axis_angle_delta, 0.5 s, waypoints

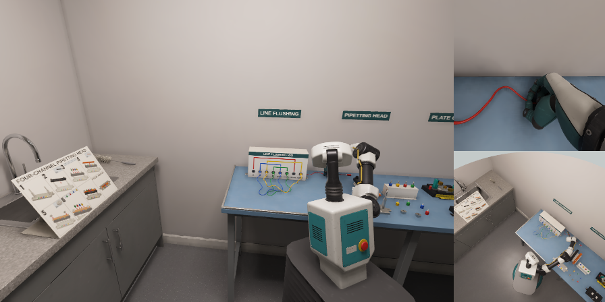R 643 -525 -5, 16 7 -98, 41 -91 0, 0, tips 18 38 106, 20 51 108, 7 43 65, -10 41 58, -22 41 53. Base. Camera -509 696 746, 87 -34 -34, -36 -93 0

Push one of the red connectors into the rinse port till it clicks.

position: -2.5 -3.4 1.3; rotation: 0.51 0.86 -0.04 0.1; gripper: 0.0; thumb: 0.0 0.2 -0.1; index: 0.0 -0.3 -0.2; middle: 0.0 0.1 -0.1; ring: 0.0 0.2 -0.1; little: 0.1 0.1 0.0
base: 0.0 0.0 0.0
